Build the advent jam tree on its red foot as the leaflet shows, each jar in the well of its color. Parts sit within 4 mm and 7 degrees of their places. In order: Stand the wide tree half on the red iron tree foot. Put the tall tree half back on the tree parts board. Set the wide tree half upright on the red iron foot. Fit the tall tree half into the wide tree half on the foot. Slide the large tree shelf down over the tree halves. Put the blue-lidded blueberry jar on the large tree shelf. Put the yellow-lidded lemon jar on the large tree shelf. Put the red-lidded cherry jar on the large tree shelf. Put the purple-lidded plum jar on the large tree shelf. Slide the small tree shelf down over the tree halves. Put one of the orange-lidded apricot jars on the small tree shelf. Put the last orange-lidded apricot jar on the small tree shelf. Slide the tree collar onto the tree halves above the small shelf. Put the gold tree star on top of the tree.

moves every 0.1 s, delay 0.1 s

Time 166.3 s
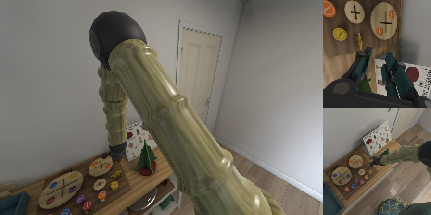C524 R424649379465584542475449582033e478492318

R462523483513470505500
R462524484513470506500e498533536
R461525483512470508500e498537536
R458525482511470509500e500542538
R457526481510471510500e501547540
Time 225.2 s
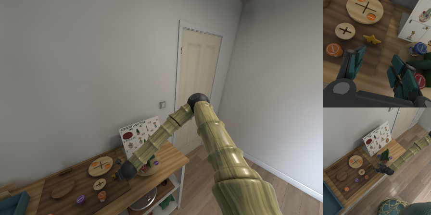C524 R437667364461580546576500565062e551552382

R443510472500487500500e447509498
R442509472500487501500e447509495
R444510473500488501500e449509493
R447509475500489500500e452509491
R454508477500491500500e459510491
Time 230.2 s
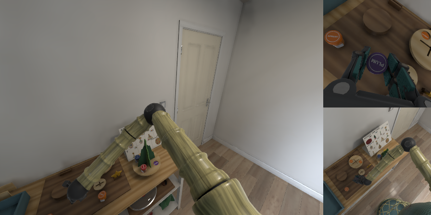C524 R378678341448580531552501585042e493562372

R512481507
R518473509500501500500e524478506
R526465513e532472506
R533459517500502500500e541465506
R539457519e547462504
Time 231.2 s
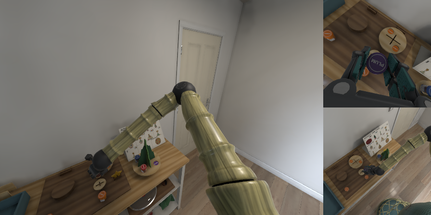C524 R409644357450579534556500583042e532534375

R555477524500503499500e566484494
R557482525500503499500e567488491
R557487525499503499500e567493489
R558492525500503499500e567499487
R559496525500503499500e569503485
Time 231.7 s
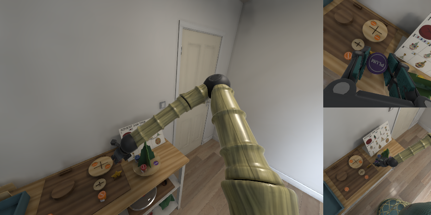C524 R439633370451579536560501580042e568527372

R559499524e567507482
R559500524500503500500e566510479
R559501524e565514476
R559505525500502499500e562518474
R557512526500503499500e556523475
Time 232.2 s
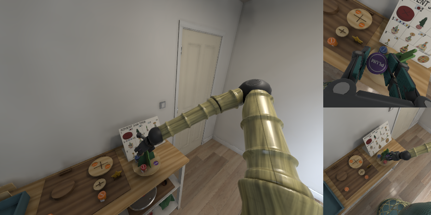C524 R470632383452579538563501577042e605532361

R550524527e545529481
R541535527500502499500e532530489
R526545523500502499500e514528501
R510548517e496524512
R500546511e487522517
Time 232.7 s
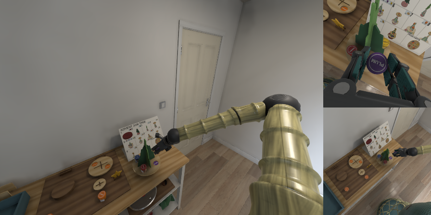C524 R494646397454580539566501575042e625546353

R494541507e484520518
R492533504
R490527502
R491520502
R493515501
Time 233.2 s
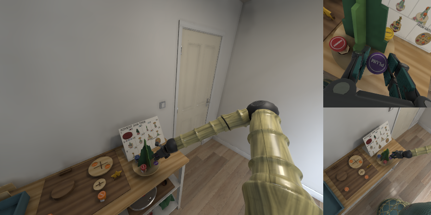C524 R492667401455580540566500575042e618556362

R496509499
R498504499
hold
R499500500
hold
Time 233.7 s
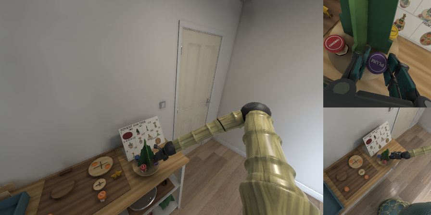C524 R490672402454580540566500575042e615559365

hold
R500501499
R500504499
R500508500
R500511500
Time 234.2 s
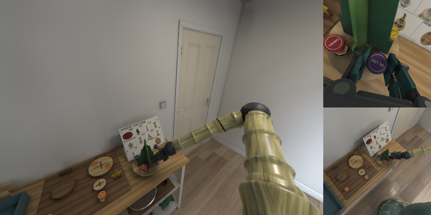C524 R490673402455580540566500575042e614559365

R500511499
R499508499
R499504499
R499502499
hold
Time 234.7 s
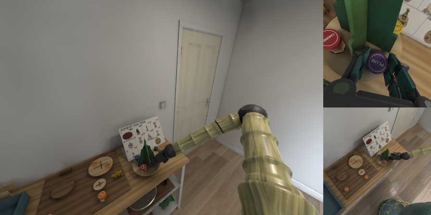C524 R490678402455580540566500575042e613562366

hold
hold
R500500499500500500510
hold
hold
hold
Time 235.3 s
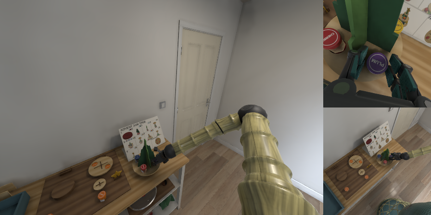C524 R490678402454580540566500575052e613562366

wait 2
R500497499
R500494499
R502489497
R504483495e511493492
R506475494e513489489
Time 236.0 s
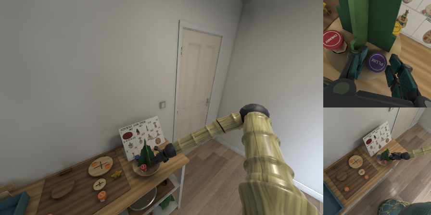C524 R491675401454580540566501575052e614561365

R508468493e515484486
R506469493e515484486
R504477495
R502487497
hold
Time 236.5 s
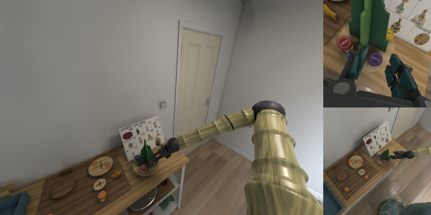C524 R494661398454579540566500575052e622554359

hold
hold
hold
R501498495
R502497488
R503494478
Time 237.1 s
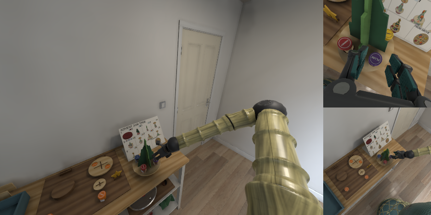C524 R494660397454580540566500575052e623553358

R503492468501500499478
R498490455503499496500e504501498
R492489448505499493500e488494508
R481490450506498491500e463483522
R471492456506498490500e440477533
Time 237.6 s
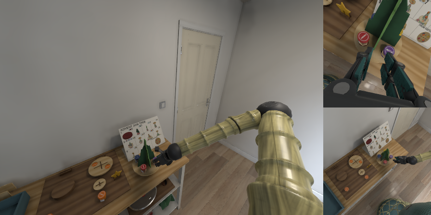C524 R494656378458580543566494575030e624554357

R465495466506498490500e429482536
R464497474506498491500e424484532
R463498482506498491500e419482527
R460498486506498491500e415481521
R458499488506498491500e415483514
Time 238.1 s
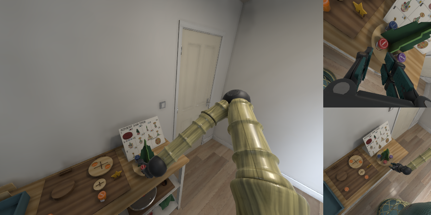C524 R477653361471581551560474576030e587544373

R457499489507498491500e415485508
R457500490508498490500e412487502
R456500489508497489500e412489496
R453499489509497489500e414491490
R451499488510497489500e415493485
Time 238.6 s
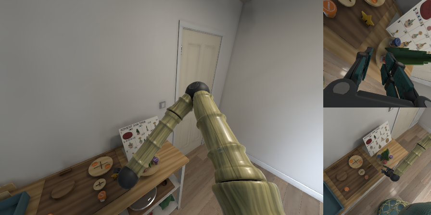C524 R454653355483578561550454573030e541536377

R450499488510497488500e417496479
R447499487510497488500e418498474
R444500487511497488500e420502469
R441500487512497488500e422505464
R438502489512497487500e426509461
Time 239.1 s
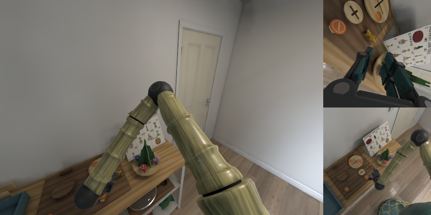C524 R427653349496567574534431564030e496534365

R437506494512497488500e432516461
R440512501511497489500e445528470
R444520512510496490500e453536475
R451526521510497491500e460536477
R460529527509497493500e468535480
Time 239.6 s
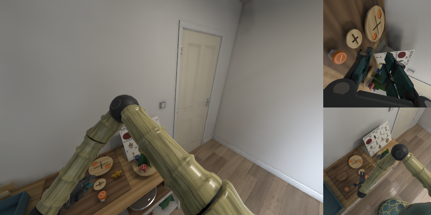C524 R394659348506551586513414550030e463546347

R469530529506497495500e481536491
R479528531503498497500e497541508
R487526529e503536512
R492523527501499500500e503526508
R494518521e502516504
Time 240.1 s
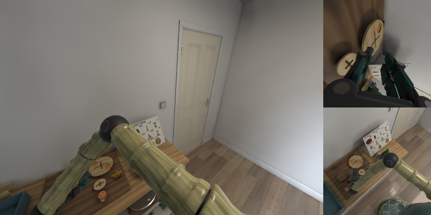C524 R378674362509542590504409542030e453566343

R496513515e503511504
R499509511
R501506509
R500503505
R500501501
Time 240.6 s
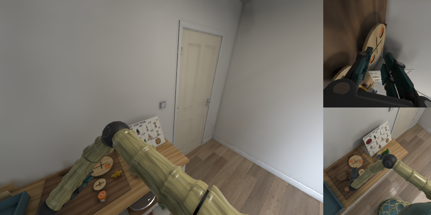C524 R376680369508541591504409541030e453573344

R500500500
hold
hold
hold
R500504501
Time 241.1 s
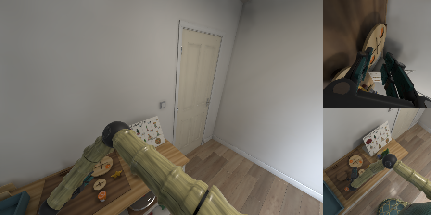C524 R376681370508541591504409541030e453573344

R500509503
R501517505
R501522508e501519502
R501524511
R502523513
